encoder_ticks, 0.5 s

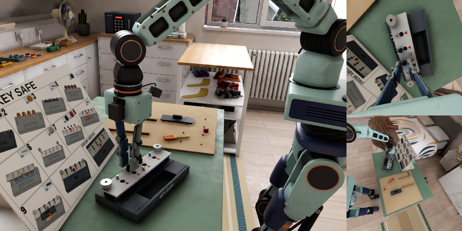R joints -53 56 -8 72 8 52 143, 442 457 80, 1 0 -100, -99 17 -1, 21. Torso joints 438. Base. Camera 120 995 476, 33 -86 -40, -92 -38 5
1447,2684,1956,2868,2139,2644,3677,21,438,0,0,2048

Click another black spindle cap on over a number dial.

1539,2626,2025,2905,2077,2654,3353,21,438,0,0,2048
